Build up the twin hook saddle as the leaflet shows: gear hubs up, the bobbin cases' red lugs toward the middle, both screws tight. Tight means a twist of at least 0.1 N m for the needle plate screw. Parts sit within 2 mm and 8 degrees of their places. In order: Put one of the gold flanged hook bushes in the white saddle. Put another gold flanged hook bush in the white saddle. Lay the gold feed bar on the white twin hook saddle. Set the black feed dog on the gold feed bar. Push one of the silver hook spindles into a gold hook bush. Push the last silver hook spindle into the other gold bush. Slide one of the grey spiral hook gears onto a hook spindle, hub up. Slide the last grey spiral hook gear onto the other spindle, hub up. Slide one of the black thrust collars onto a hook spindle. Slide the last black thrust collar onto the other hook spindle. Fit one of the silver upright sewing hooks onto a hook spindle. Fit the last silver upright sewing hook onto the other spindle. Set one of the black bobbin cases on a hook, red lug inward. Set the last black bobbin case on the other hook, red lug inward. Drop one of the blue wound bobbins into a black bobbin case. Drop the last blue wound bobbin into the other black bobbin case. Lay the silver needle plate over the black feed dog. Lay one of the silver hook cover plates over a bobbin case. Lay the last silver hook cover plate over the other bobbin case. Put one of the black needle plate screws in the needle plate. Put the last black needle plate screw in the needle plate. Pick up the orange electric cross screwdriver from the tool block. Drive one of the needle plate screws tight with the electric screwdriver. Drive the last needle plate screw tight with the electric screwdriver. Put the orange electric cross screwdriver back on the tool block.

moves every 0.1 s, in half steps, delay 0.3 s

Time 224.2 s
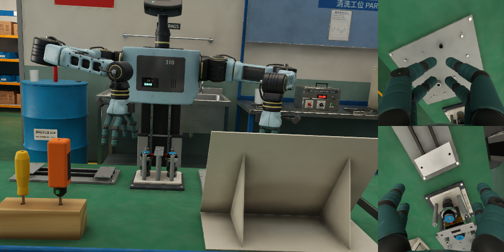C511 R443569535501600500530500595112t518436631i519564631m481564631r481436631e372500564 L568570528500600500464500407013t518515632i519485631m481485631r481515631e594513600

R479560504
hold
R496508502498496499500
hold
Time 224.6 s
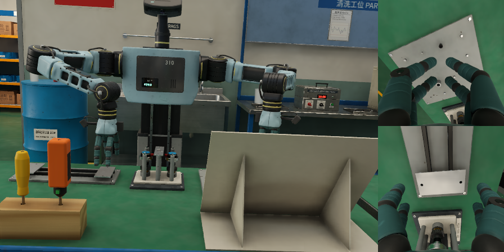C511 R434586536500600500500500600112t518436631i519564631m481564631r481436631e368508567 L568570528500600500464500407013t518515632i519485631m481485631r481515631e594513600

hold
hold
R499516504
R499532504
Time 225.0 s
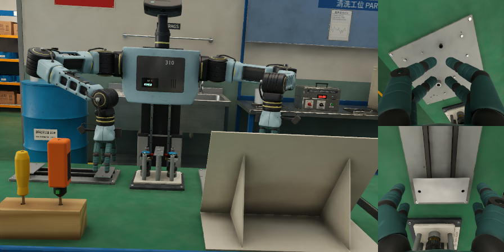C511 R433590536500600500496500600112t518436631i519564631m481564631r481436631e367510567 L568570528500600500464500407013t518515632i519485631m481485631r481515631e594513600

R499540504
R499536502e512512491
R499524502e512504491
Re507500495
